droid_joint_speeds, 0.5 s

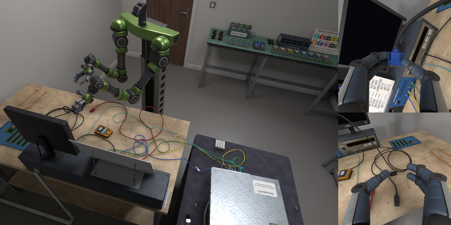R joints 28 -3 141 68 -96 66, 522 -263 1079, 90 10 -42, 11 -99 -1, 38, tips 0 -20 145, 12 34 147, -12 34 147. L joints -16 37 102 -3 -101 32, 772 80 1155, 96 12 -26, -21 -34 -92, 26, tips 0 23 145, 12 -20 146, -12 -20 146. Torso joints 580. Base. Camera 1169 1067 2107, -60 -38 -70, -61 79 8

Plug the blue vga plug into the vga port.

[0.01, 0.00, -0.01, 0.01, 0.00, 0.00, 0.70, 0.000, 0.000, 0.000, 0.000, 0.000, 0.000, 0.000, 0.000, 0.000, -0.01, 0.00, -0.01, 0.00, 0.00, 0.00, 0.91, 0.000, 0.000, 0.000, 0.000, 0.000, 0.000, 0.000, 0.000, 0.000, 0.000, -0.114, 0.278, 0.139]
